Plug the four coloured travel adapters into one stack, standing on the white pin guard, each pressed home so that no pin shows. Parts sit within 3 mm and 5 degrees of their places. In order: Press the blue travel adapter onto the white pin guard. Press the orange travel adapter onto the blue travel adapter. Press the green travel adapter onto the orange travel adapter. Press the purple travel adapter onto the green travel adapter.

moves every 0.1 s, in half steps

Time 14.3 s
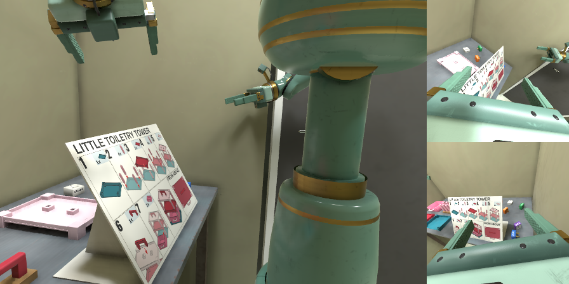C509 R513498470406528482480498598110e616441450 L456479365489545589596482522110e497431257

L500500500500500500460
L500500500500500500460
R501500498 L502500501499502502463
R506500492500498500500 L502500501495506503500
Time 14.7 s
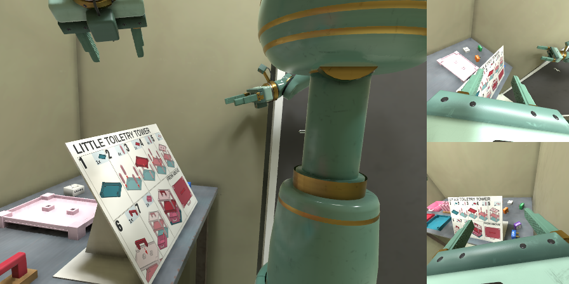C509 R513498469406528482480497598110e616441450 L457479365489546588596483521062e497431258

R511502485500496500500 L505502503491510506500
R515502478500494500500 L508506506488514511500
R522504470500494500500 L510506508485520514500
R526506463500492500500 L512506507481524517500
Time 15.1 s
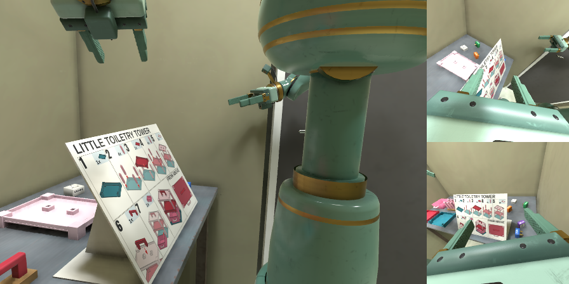C509 R517499464407529478476498597110e618440449 L458480367496554584599493510062e494430259

R529506458500490500500 L512508507481526517500
R531506458500488500500 L512508507481526517500
R533506455500488500500 L510508506481526517500
R533508455500490500500 L509508504481528517500
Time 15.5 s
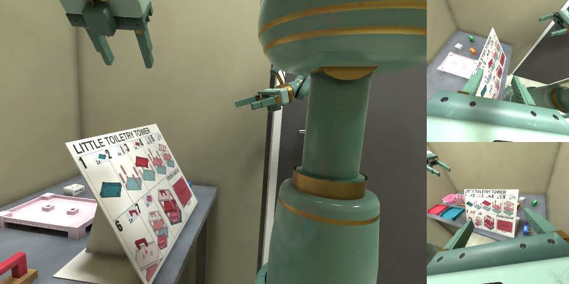C509 R524500454409529470468497595110e621437446 L461482368504565576599506490062e489429262

R533508455500490500500 L509506502481528517500
R533506455500488500500 L509506502483528516500
R531506456500488500500 L508506500483530516500
R532506460498490500500 L508506498483530516500
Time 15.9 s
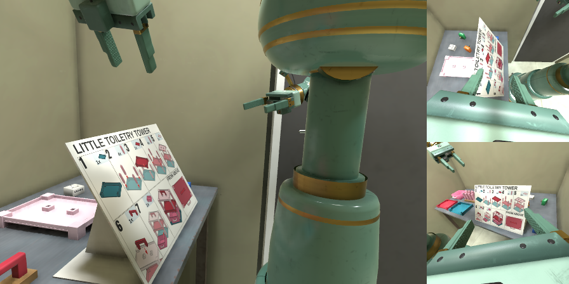C509 R531502444412529463461497592110e624435443 L462484368510575565593516467062e484429266

R528506463498492500500 L508506498485530516500
R523506468500492500500 L508504498485530516500
R517504477500494500500 L507504496485530516500
R511502485500496500500 L507504494485532516500
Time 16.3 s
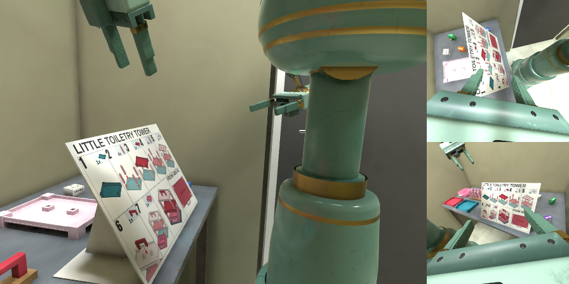C509 R535503438413528459456497590110e626433441 L464485368514583554580522444062e480428270

L507506494485532514500
R501500498 L504504493485530514500
L504504493487532515500
L506504490487532515500
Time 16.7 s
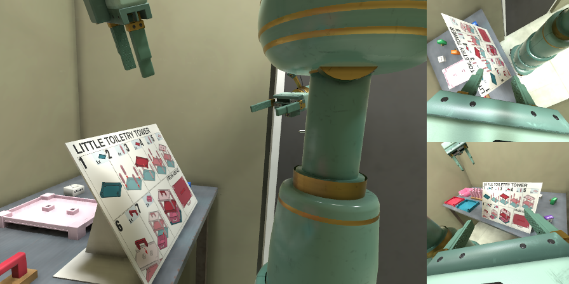C509 R536503438414528458456498590110e626433441 L465486366516590541562523425062e476426274

L508506490487532513500
L507506488487530513500
L509506486487530513500
L510504481487532513500
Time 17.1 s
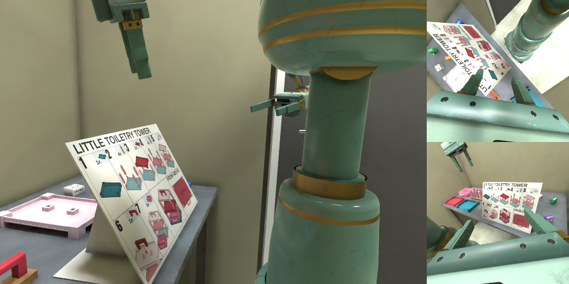C509 R536503438414528458456498590110e626433441 L467487363514595528539520410062e474425277

L513506478487534513500
L514506472487532513500
L515506466487532513500
L517508457487532513500
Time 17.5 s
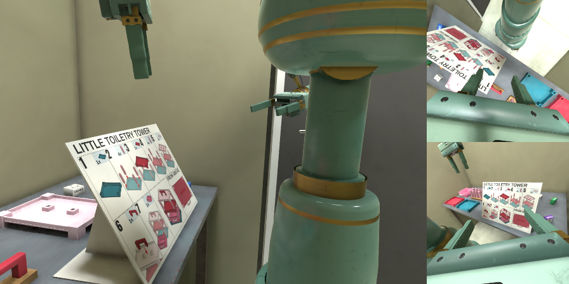C509 R536503438414528458456498590110e626433441 L470489356509598515514514402062e473424277

L519508448489532513500
L520510436488534511500
L521510425490534509500
L522510419490534509500
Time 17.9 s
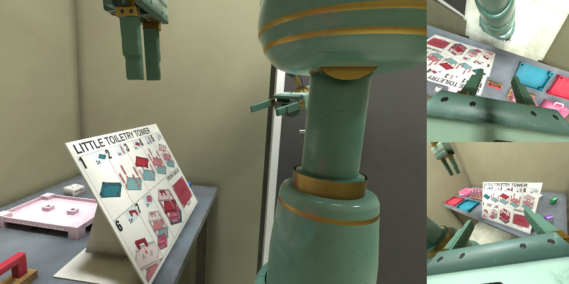C509 R536503438414528458456498590110e626433441 L474491342504600506488506401062e476422269

L519508415492532508500
L517508424493528506500
L514506437495522503500
L511504458496514501500
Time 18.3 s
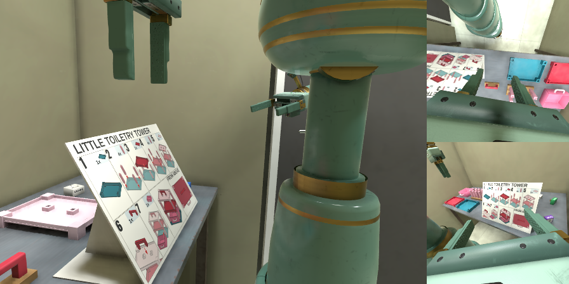C509 R536503438414528458456497590110e626433441 L478492326500600501469501405062e483416258

L504502474498508500500
R500500500
L500500498
L500500500498500500500
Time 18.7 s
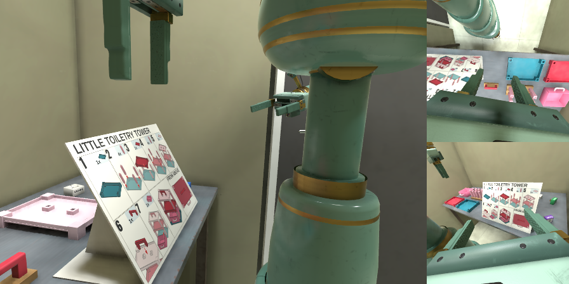C509 R536503438414528458456497590110e626433441 L478493324500600500466500406062e485415256

hold
hold
B501500498
B502500492
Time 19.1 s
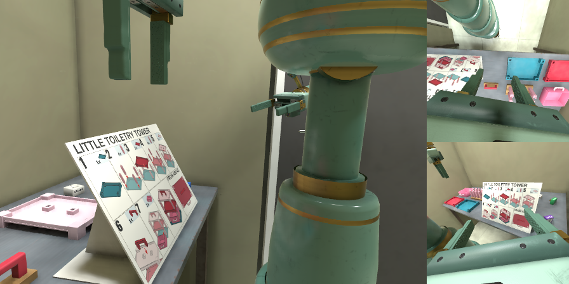C509 R536503438413528459456497590110e626433441 L477493325500600500466500406062e484415256

B503499485
B505499477
B508498469
B510498461
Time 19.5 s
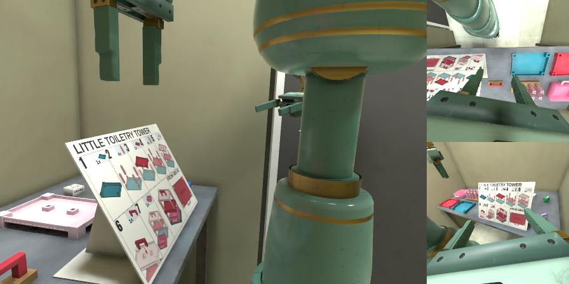C509 R539503440410528466464497593110e629433437 L472493332500600500458500409062e475415262

B511498455
B512497449
B514496443
B516496437
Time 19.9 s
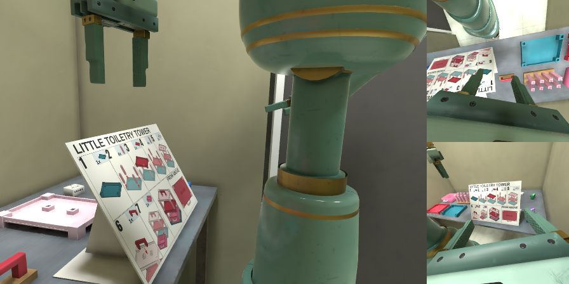C509 R546503445406528481479497598110e634433427 L462493349500600500444500417062e455415279

B516496432
B517496428
B518495425
B519495421
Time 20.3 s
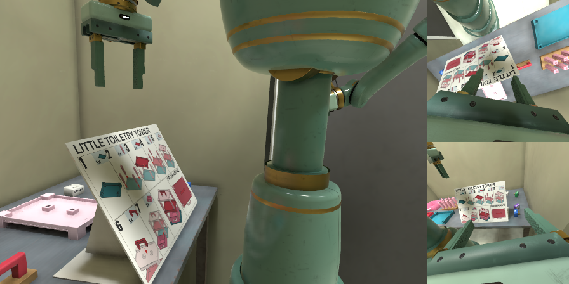C509 R557503449404528502502497600110e639433413 L454493374500600500427500432062e432415306

B520495419
B520495419
B520494417
B520494418
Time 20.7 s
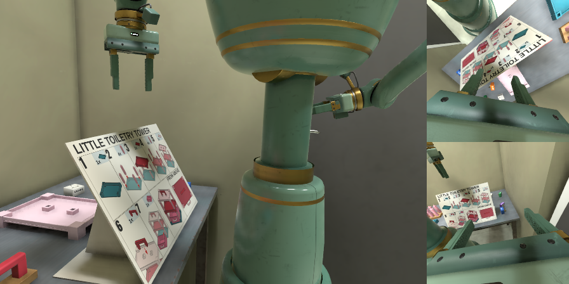C509 R570503451408529526526497596110e640433396 L451493405500600500412500452062e413415344

B520495418
B519495420
B519495422
B518496427
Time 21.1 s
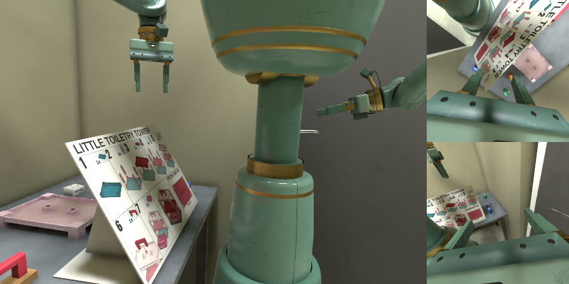C509 R582503450417528547549498587110e637433379 L456493433500600500403500474062e405415384

B517496430
B516496434
B515496439
B513496444
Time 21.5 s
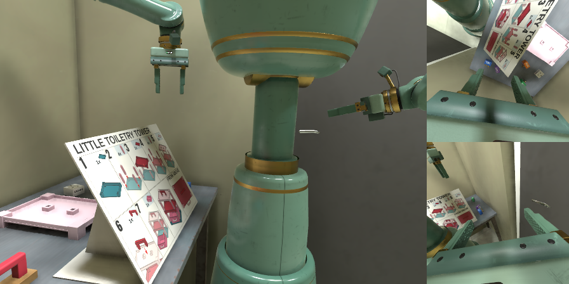C509 R592503447428528563565498576110e632433366 L465493455500600500400500494062e405415418

B512497451
B510498458
B509498464
B507499472
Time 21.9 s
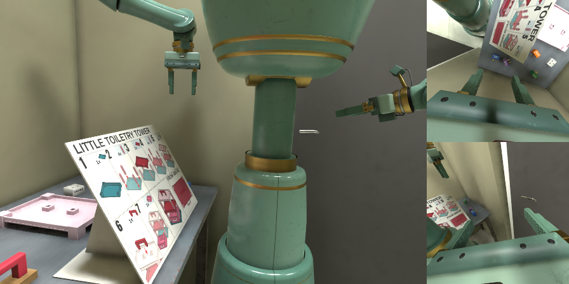C509 R598503444436528571574497568110e627433358 L473493467500600500400500506062e409415440

B505499480
B503499487
hold
hold
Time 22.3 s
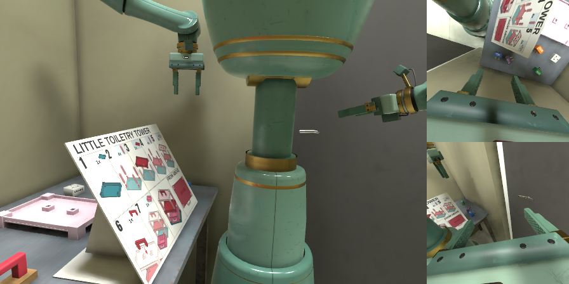C509 R599503443438528573576498565110e625433355 L475493470500600500400500509062e411415447

hold
hold
hold
hold
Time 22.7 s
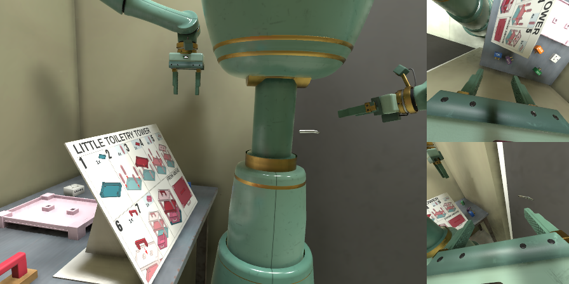C509 R599503443438528573576498565110e625433355 L475493470500600500400500509062e411415446

hold
hold
R500502500 L500502500
R500510500e498512500 L500510500e500514498
R500522500e498524499 L500522500e499528494
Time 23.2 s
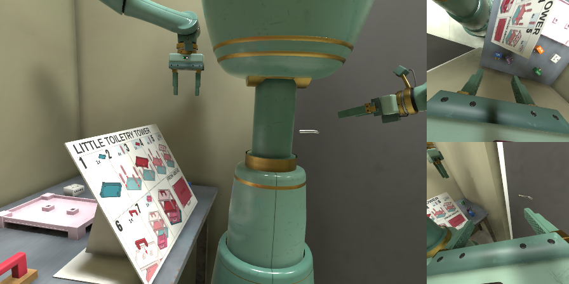C509 R599504443438528573576498565110e625434356 L475494470500600500400500509062e411416446

R500532500e498534499 L500532500e499540494
R500540500e498542500 L500540500e501546496
R500550500e497548505 L500550500e501552496
R500552500e497548505 L500552500e503550495
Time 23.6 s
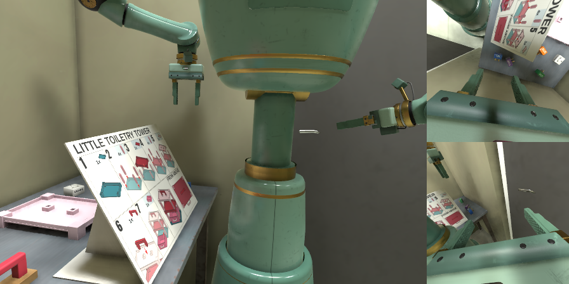C509 R599513443438528573576498565110e624443356 L475503470500600500400500509062e411426445

R500546500e497544503 L500548500e501546496
R500538500e498538500 L500538500e500542498
R500538500e500538500 L500536500e500540498
R500538498e500538498 L500536500e500540498
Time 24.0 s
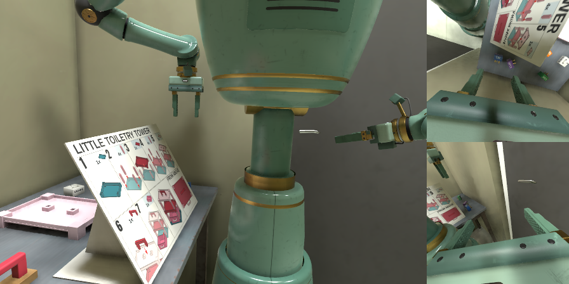C509 R599523443438528573576497565110e624453356 L475512470500600500400500509062e411436444

R500538498e500538498 L500538500e500542498
R500540500e500540500 L500542500e500544498
R500542500e498542500 L500542500e500544498
R500542500e498542500 L500542500e500544500
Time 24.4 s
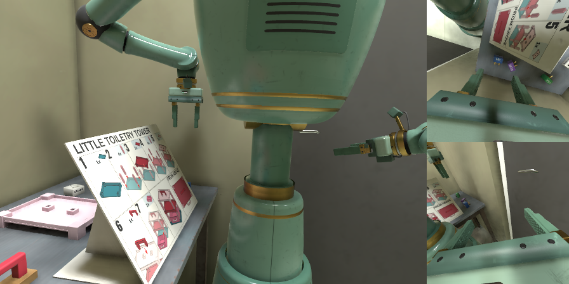C509 R599532442438528573576498565110e624461356 L475521470500600500400500509062e411446444

R500538500e500540500 L500538500e500542500
R500540500e500540500 L500540500e500544498
R500542500e500540500 L500540498e500544498
R500542500e499542502 L500542498e500546498
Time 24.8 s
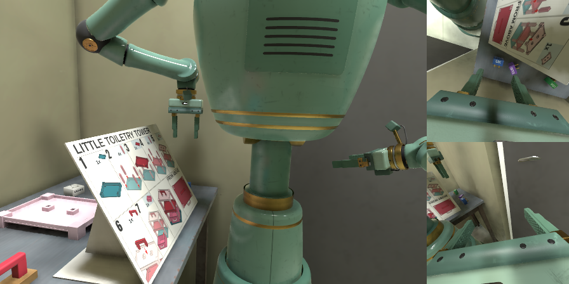C509 R599541443438528573576498565110e624470357 L475530470500600500400500509062e411455444

R500540500e498540500 L500542500e500544498
R500536500e498536500 L500536502e500542500
R500528500e500532498 L500528500e498538500
R502518500e501522496 L500518500e498528499
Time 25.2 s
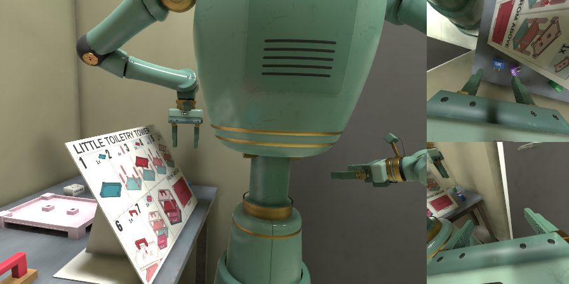C509 R599549443438528573576498565110e623478357 L475538470500600500400500509062e411464444

L500506500
hold
hold
hold
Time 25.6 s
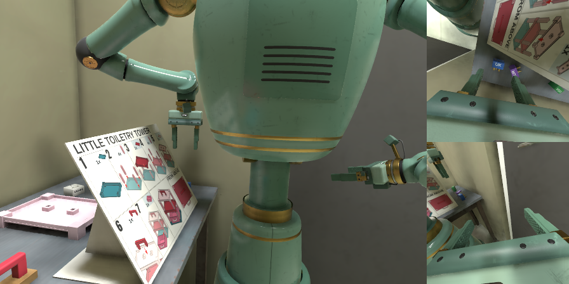C509 R599550442438528573576497565110e623479356 L475539470500600500400500509062e411466444

hold
hold
Le499488513
Le498476525
Le499472529
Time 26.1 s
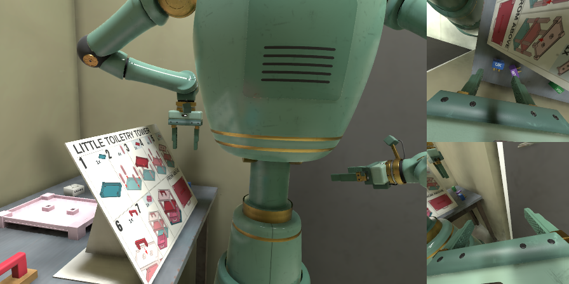C509 R599550443438528573576497565110e623480356 L475539470500600500400500509062e410463446

Le501470529
Le503470528
Le503472528
Le505472530
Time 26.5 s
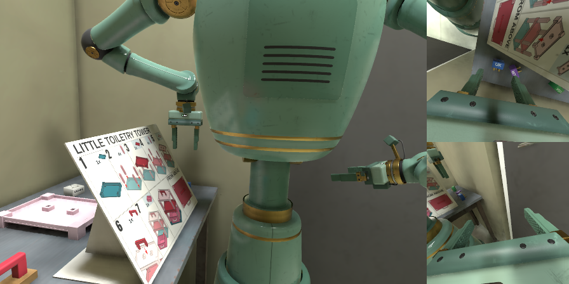C509 R599550443438528573576497565110e623480356 L475539470500600500400500509062e411457452

Le504476524
R500500500
hold
hold
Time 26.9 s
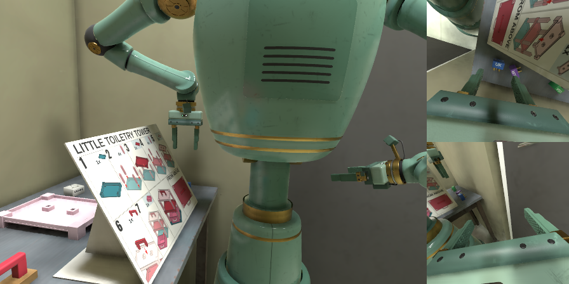C509 R599550443438528573576497565110e623480356 L475539470500600500400500509062e411454455

L500504502
L501510504498500500500
L504520509494502501500
L508534515492502502500
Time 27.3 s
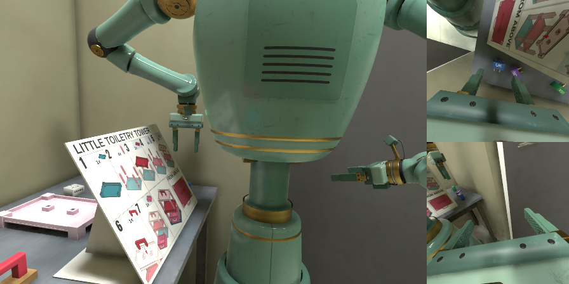C509 R599550443438528573576497565110e623480356 L476543472499600497400499510062e413455457

L508546519490502500500
L505554519488502501500
L499558521488502501500
L492558520490502500500
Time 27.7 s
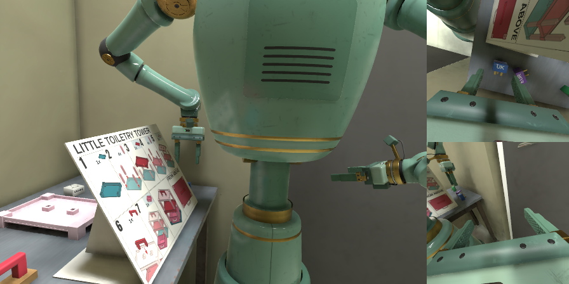C509 R599550443438529573576498565110e623480356 L476555476498599488401500511062e419461462

L489550515490502500500
L488540511492502500500
L491526506496502501500
L495512503498502500500
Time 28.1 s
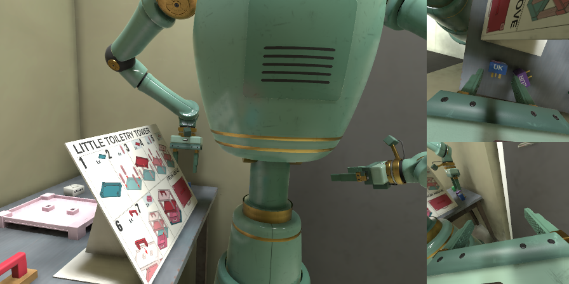C509 R599550443438529573576498565110e623480356 L474563478498598483401500513062e423465464

L497504503
hold
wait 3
L501506498
L501518498
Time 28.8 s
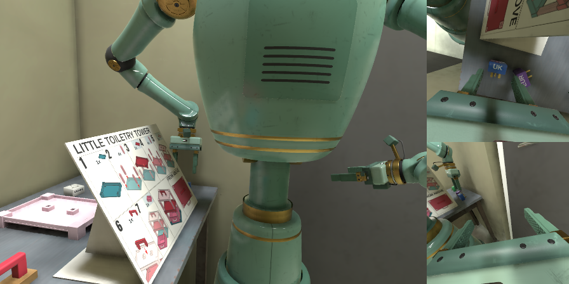C509 R599550443438528573576497565110e623480356 L474564478498598483401500513062e423466464

L501534496500504500500e515514505
L501548494
L500550492
L501546494502502500500
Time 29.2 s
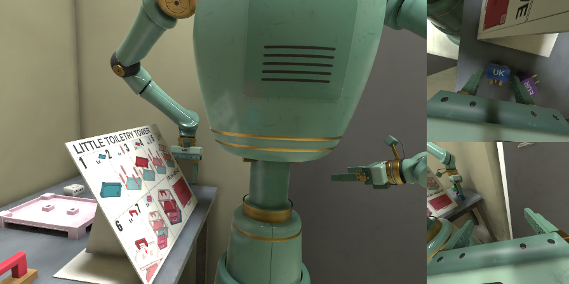C509 R599550443438528573576498565110e623480356 L474573477497598482401500515062e427470464

L499538496
L499530496
L500518498
L500510498
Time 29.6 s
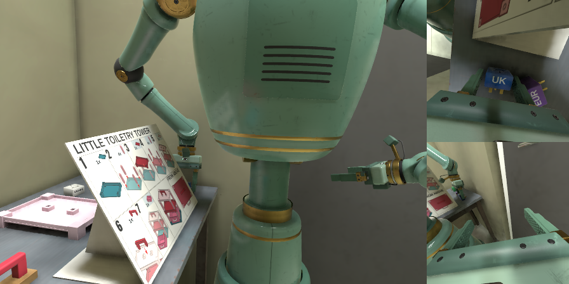C509 R599550443438528573576498565110e623480356 L474580476497599483401500516062e430474463

hold
hold
L500498500500500500460
L500498500500500500460
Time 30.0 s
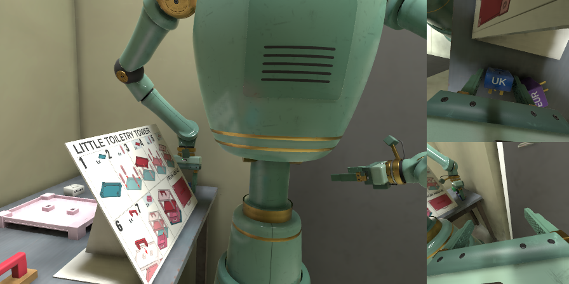C509 R599550443438528573576498565110e623480356 L474580476498599483401500516051e430475463

L500500500500500500460
L500500500500500500490
L500500500500500500490
L500500500500500500490
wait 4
L500498500
L500494500
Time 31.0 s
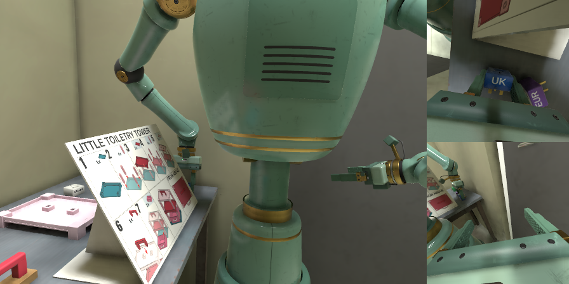C509 R599550443438528573576498565110e623480356 L474580476497599483401500516048e430475463

L498484499498498500500
L497472497498496499500
L493454496497490497500
L486440493495486495500
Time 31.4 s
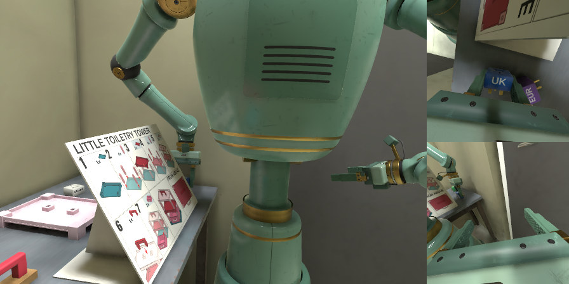C509 R599550443438528573576498565110e623480356 L473574476499598482401501512048e426471463

L478426493492480494500
L466420496490478492500
L453418503492478492500
L442424507494478493500
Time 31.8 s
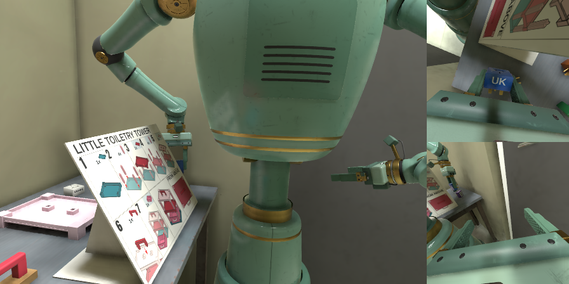C509 R599550443438528573576498565110e623480356 L466557475508597478400507496048e414459457

L427436513495480495500
L416454518497484495500
L408482521499488496500
L408508521500492500500
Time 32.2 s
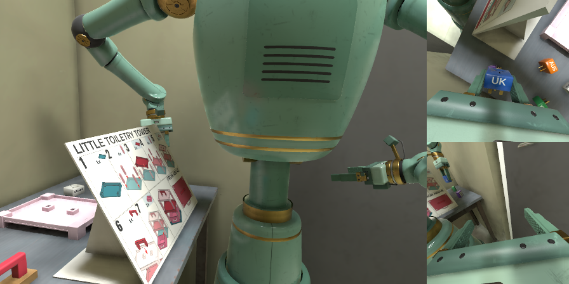C509 R599550443438528573576497565110e623480356 L448548479514596477402511484048e406450447

L415536522501496504500
L421556523503500505500
L432572524506502509500e518528525
L440580524507502511500
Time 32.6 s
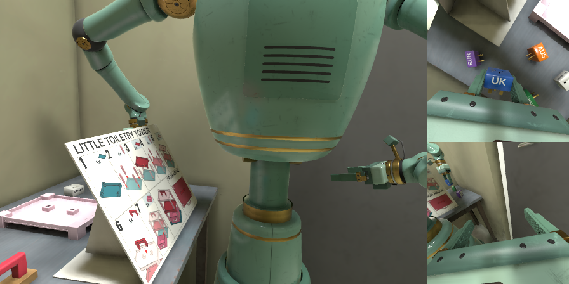C509 R599550443438528573576498565110e623480356 L431559483512597478402508483048e407453448

L451578526507502513500
L462574521505502513500
L475562516504502509500
L484548510504502507500
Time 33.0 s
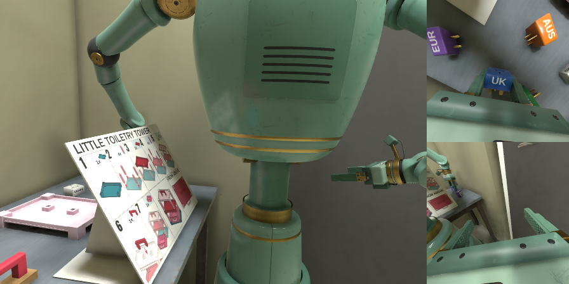C509 R599550443438529573576498565110e623480356 L423575488504598481401501484048e415464454

L491532506
L497520503
L500510500
L502504500
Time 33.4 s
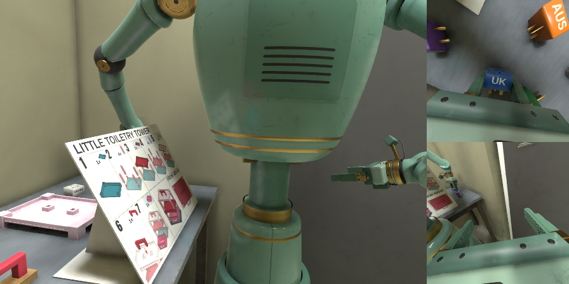C509 R599550443438529573576498565110e623480356 L421580489502598482401499485048e418468455

L502502500
L500500500502500500512
hold
hold
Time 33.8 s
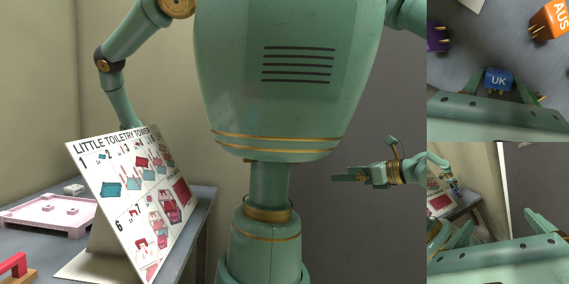C509 R599550443438528573576498565110e623480356 L421580489502599483401500485060e418468455

hold
L500500500
hold
L500500500504500501500
L500502500513500503500
L500502500522500505500
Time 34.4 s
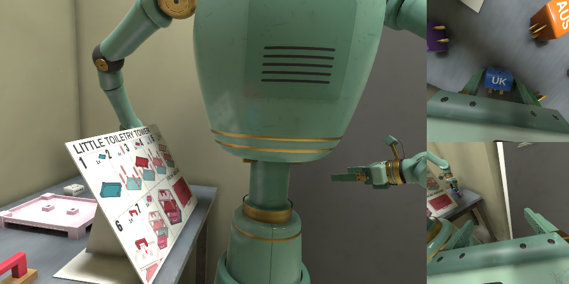C509 R599550443438528573576498565110e623480356 L421580489501599487401499485060e416467454

L498502500530500505500
L498502500534500504500
L500502500538500505500
L502502501538500505500
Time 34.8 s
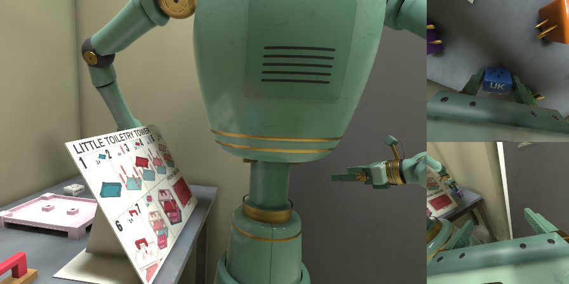C509 R599550443438528573576498565110e623480356 L421581489497599512401499485060e411464448

L504500501538500505500
L502500501538500505500
L499500502538500505500
L498498500540500505500
